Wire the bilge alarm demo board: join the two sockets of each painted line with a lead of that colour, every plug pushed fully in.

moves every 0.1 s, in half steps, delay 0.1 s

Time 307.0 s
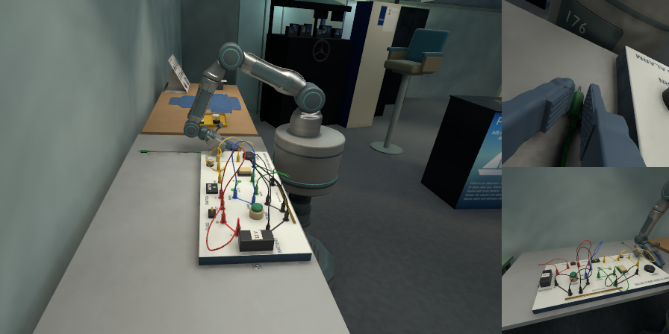C525 R497650611591542509516486402013e481538608

hold
hold
hold
hold
R498472500496496504500
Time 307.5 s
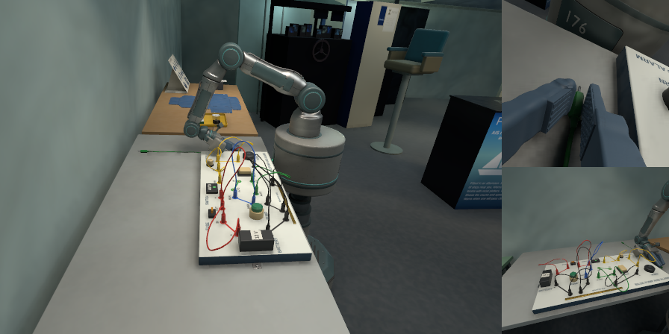C525 R497650611590542509516486402012e481538608

R492438500492492506500
R484404498482484512500
R474390498472478516500
R462384494468472520500
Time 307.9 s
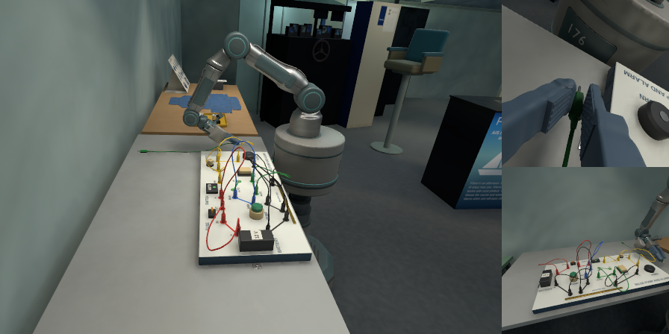C525 R494636610586549512526478406012e487527608

R450392489466468522500
R428418479462466524500
R414446465460464524500
R437474433460464524500
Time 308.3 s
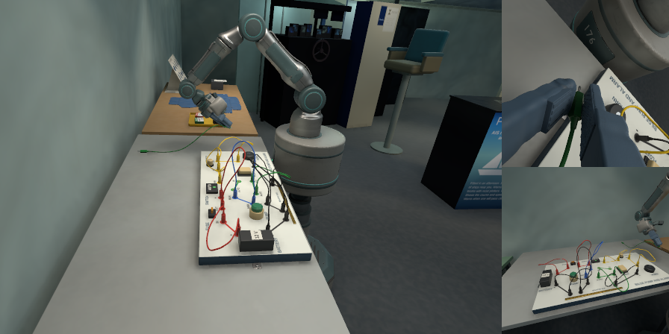C525 R481616607573567515551461424012e501508607

R475494402460464526500
R511500386458464527500
R531500384456464527500
R541494388456466527500
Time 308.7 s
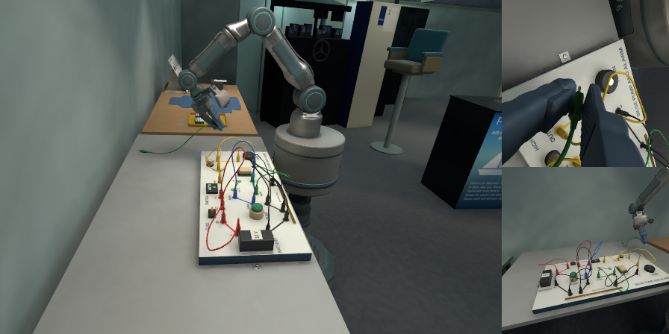C525 R476615586555583511577455454012e509501600

R545486389456466525500
R547470391458466525500
R547458393458468525500
R547454391458468523500
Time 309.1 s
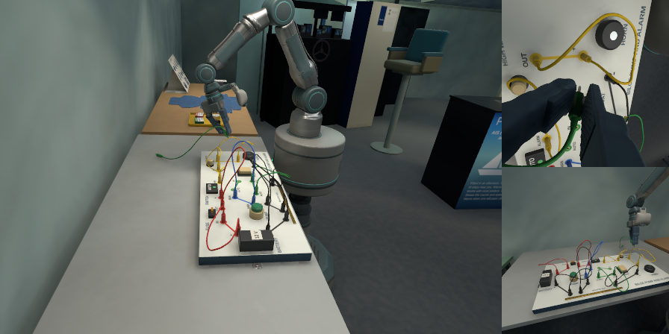C525 R485611562537593496592463490012e526491596

R549462391460468522500
R547492389462470522500
R545528395464472520500
R539566412468476518500
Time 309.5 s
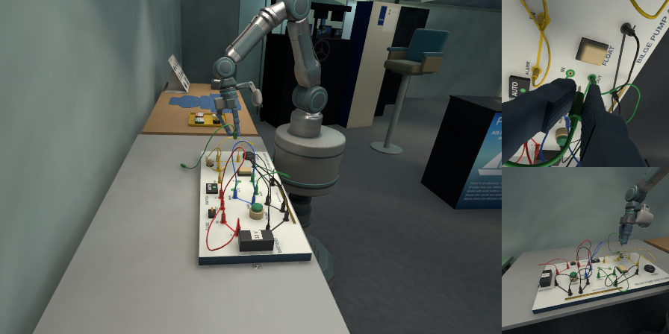C525 R494607539524594477596481521012e540485595

R529594434474480514500
R518608460482486510500
R510608480488492506500
R506590494
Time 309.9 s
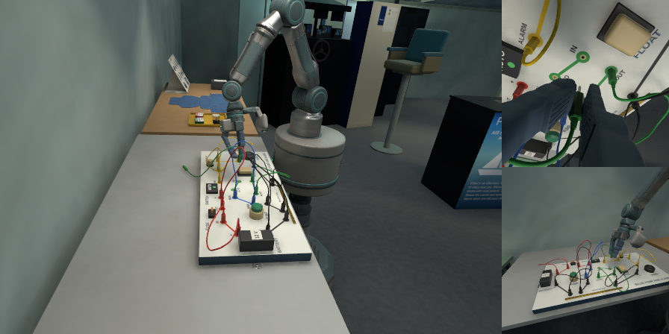C525 R499627526520592465593494536012e534490585

R504568502
R504538504
R504516504
hold
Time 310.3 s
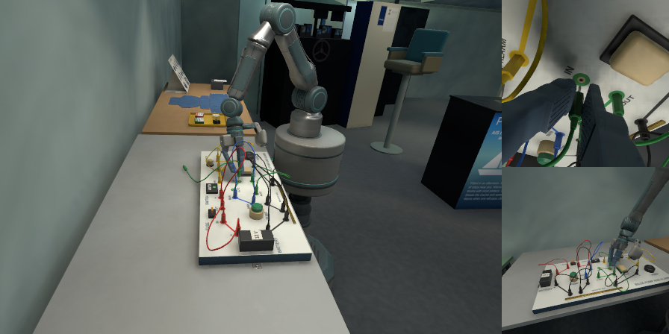C525 R499639525519591463593495537012e525498579

R502500502
hold
hold
hold
R502502500
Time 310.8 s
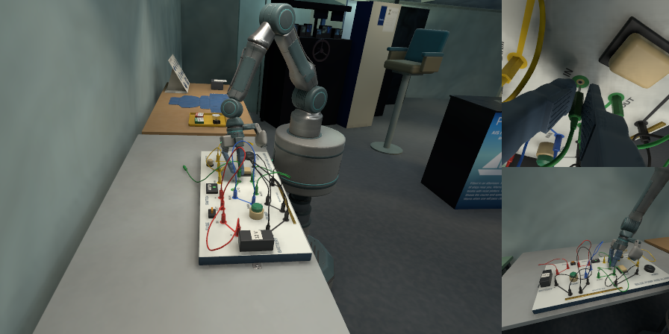C525 R499640525519591464593495537012e525498578

R502506500
R502506500
R502504502
R502504502
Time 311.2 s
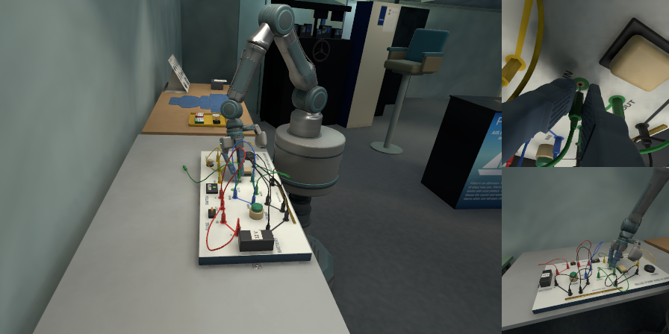C525 R499641525519591464593495537012e524499578

R502504502
hold
hold
hold
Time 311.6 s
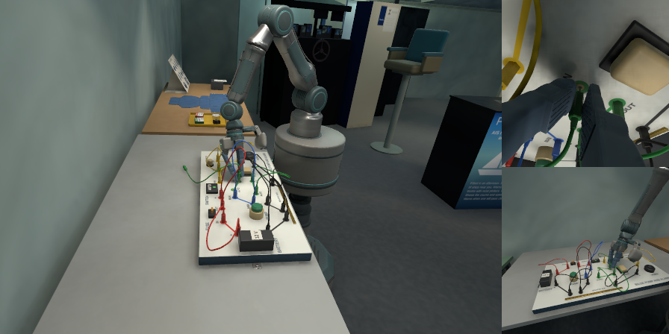C525 R499642525519591463593495537012e523499577

R502504502
R502508502
hold
R502498502500500502510
R502496502500500502506
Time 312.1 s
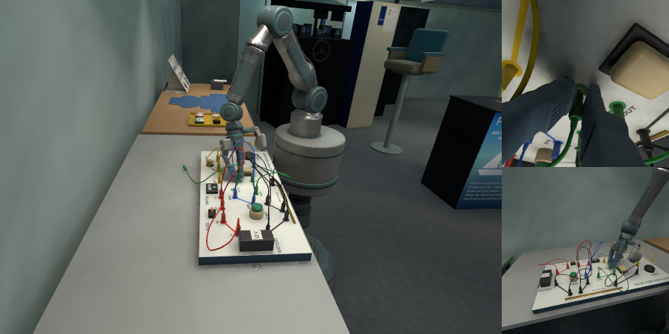C525 R499643525519591463593495537012e523500577

hold
hold
R504494500
R506480496506500504500
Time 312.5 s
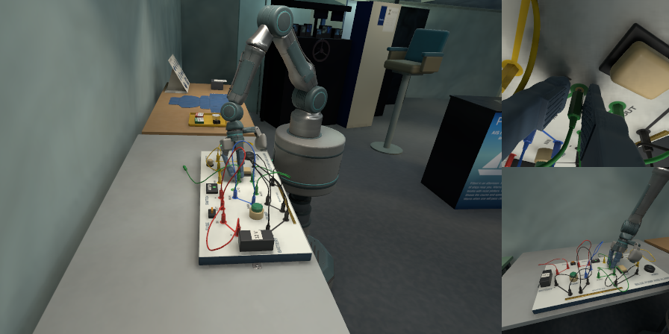C525 R499643525519591463593496537018e523500577

R510466492512500508500
R510460490516500512500
R506464492516500512500
R498480496512500508500
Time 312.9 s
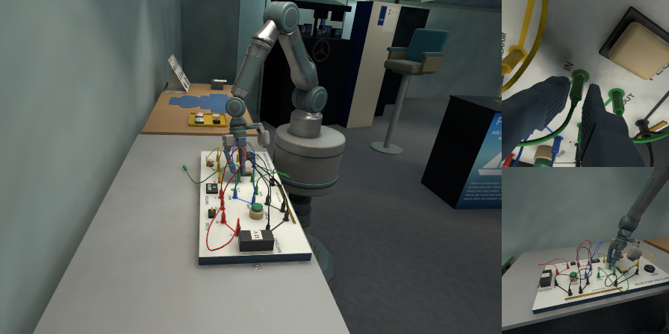C525 R501638524514594470593498536018e530496577

R494494498506500506500
R496500500
hold
R502498502
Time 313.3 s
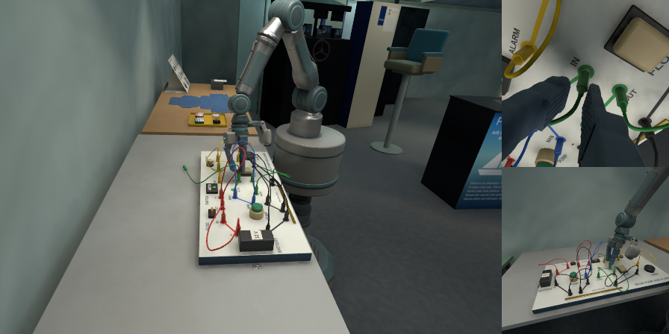C525 R500636523509597476593500536018e533494576

R502498502500500500482
hold
hold
hold
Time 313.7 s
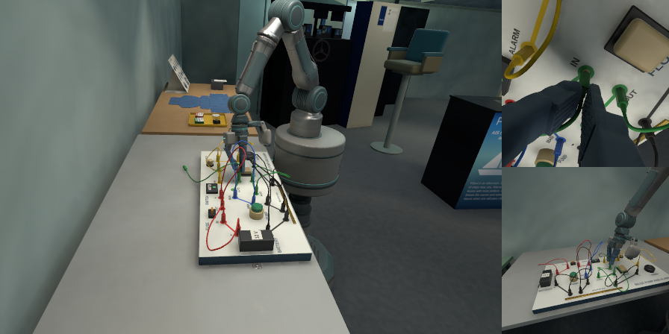C525 R500636523510597476593500536003e533495576

hold
hold
R500500500
R502508502
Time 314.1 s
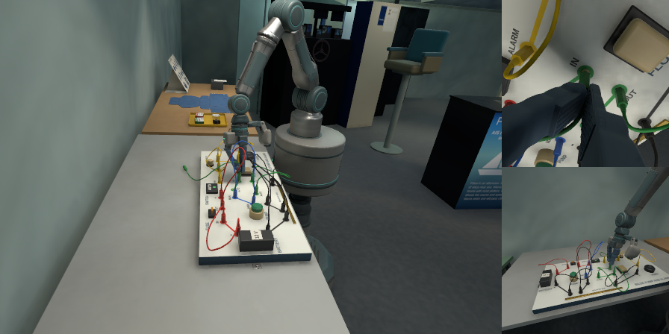C525 R500636523510597476593500537002e533495576

R502514502
R502516502
R502518502
R502516500
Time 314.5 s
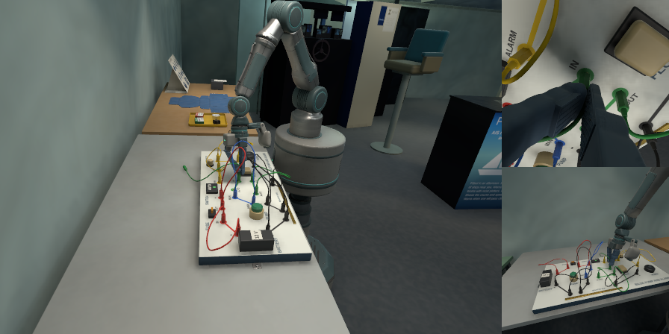C525 R500638523510596476593500537002e531496575

R502516500502500500500
R504518500
R504518500
hold
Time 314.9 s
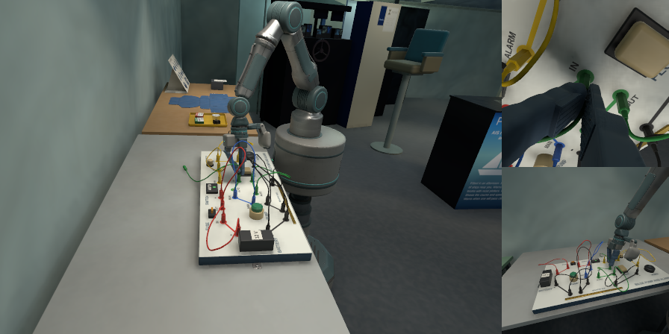C525 R499638523510597476593500537002e531496575

hold
R504510502
R504504504500500500518
hold
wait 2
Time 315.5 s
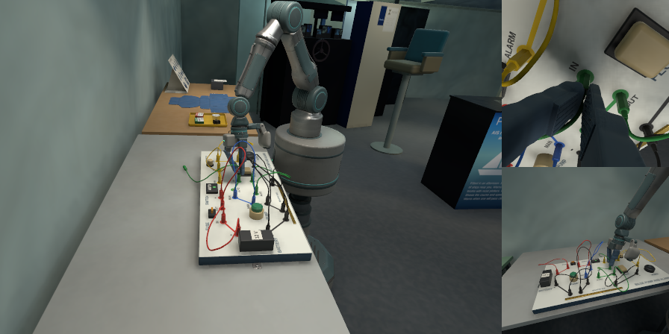C525 R499638523510597476593500537012e531496575

R502498504
R502476514
R498444526
R498412534
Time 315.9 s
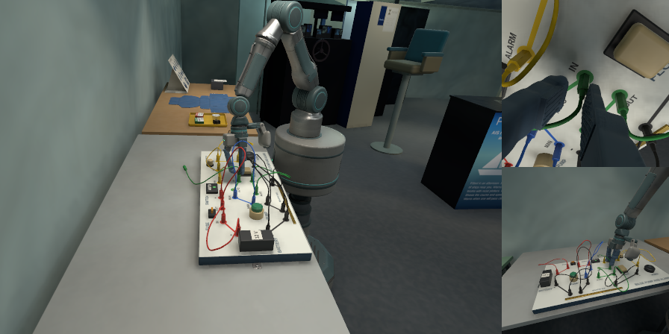C525 R499637524510597476593500537020e532495577

R494394536502498502535
R478392534512494506500
R454408533526490512500
R425460543540484520500
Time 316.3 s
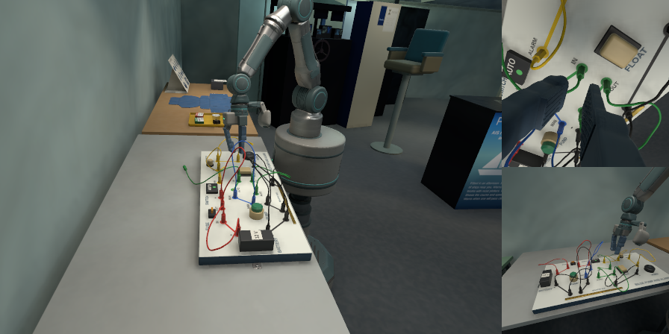C525 R497616531508597479592501538020e542486589

R405510553546480527500
R397530555550480529500
R397526555552480529478
R399518555552478529500
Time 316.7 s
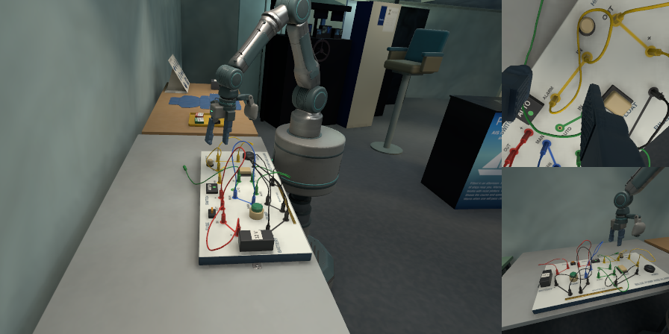C525 R478614541493599509586501551055e538489584

R401516555552478531500
R405524551552478531500
R409538547552478531500
R418560541550478529500
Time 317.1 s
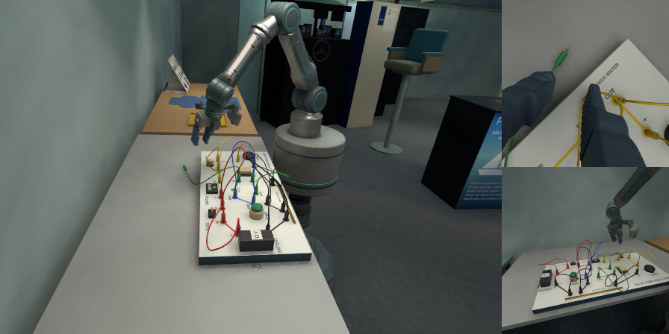C525 R457619553471586541577496563033e528498574

R430578535548478529500
R450586525544480527500
R466584516534482520500
R482570510520490512500
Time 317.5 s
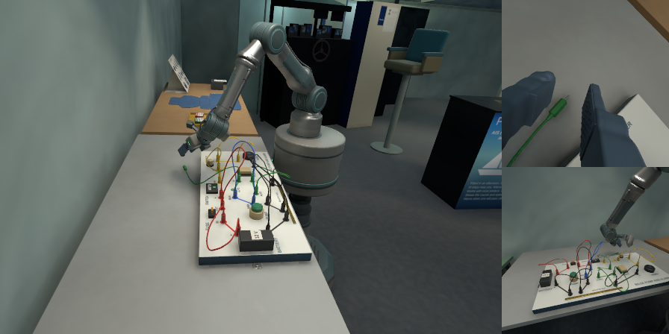C525 R442634561449561561569486571033e515517560

R492552506508496506500
R500526504
R502508502
hold
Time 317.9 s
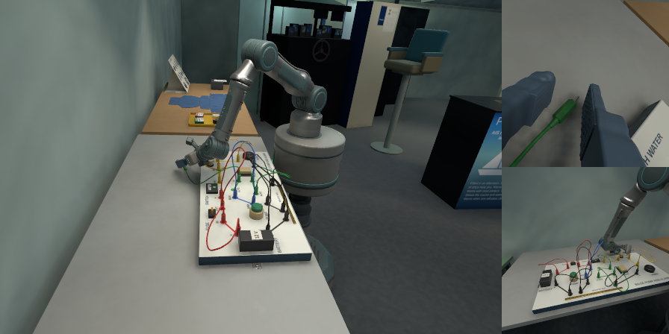C525 R439646562443552564566483573033e510529554

hold
hold
hold
R502504500500506500494
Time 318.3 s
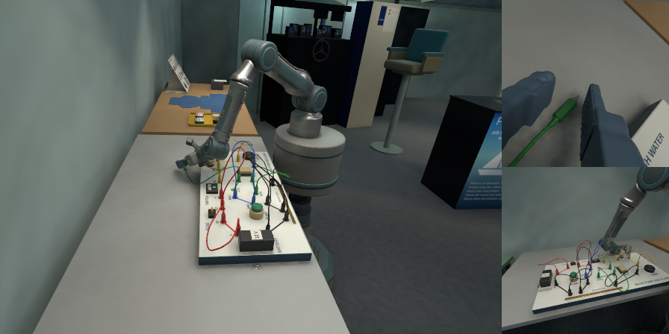C525 R439646562443553563566483573033e510529554

R500510498500512500500
R500514498
R502512500
R504506502500500502500
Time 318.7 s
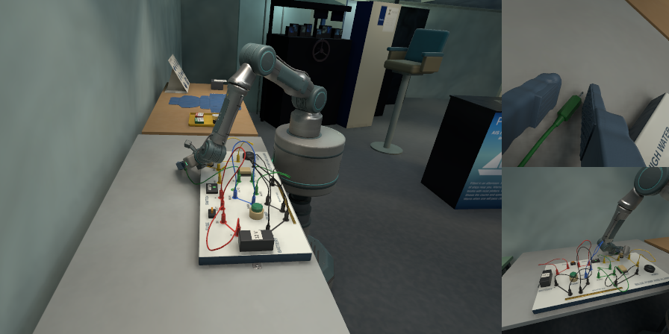C525 R439649561447553567570483569027e509532553

R502502502
R502502500
R502504500
hold
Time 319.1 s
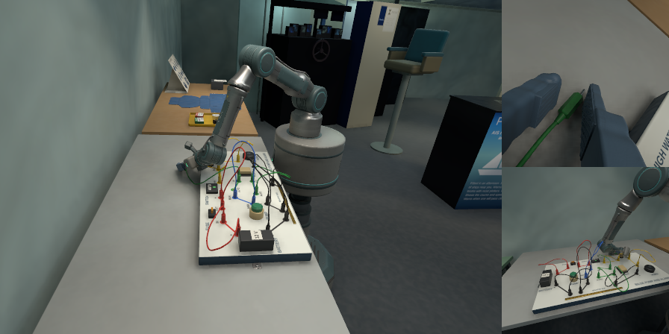C525 R439650561447552566570483570027e509534552

R502500502500500500491
R500502502
R500504500500502500486
R500504500
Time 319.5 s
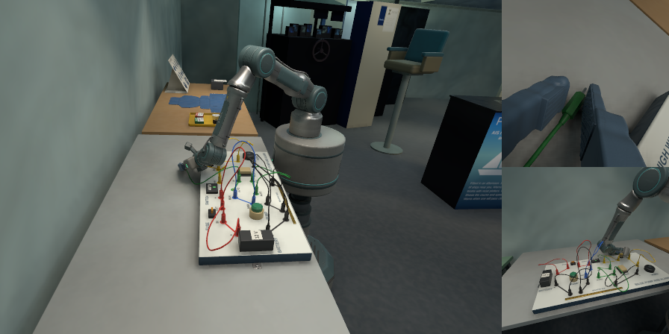C525 R438651561447552566570483570014e508534552

R500504500
hold
R500504500500500500495
hold
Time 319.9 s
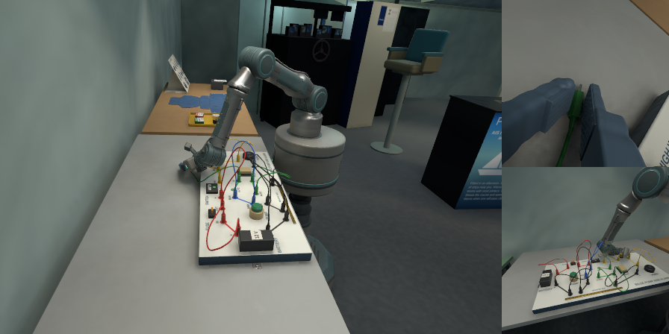C525 R438651561447552567570483569013e508535552

hold
hold
R504474498496500496500
R510442494492498490500
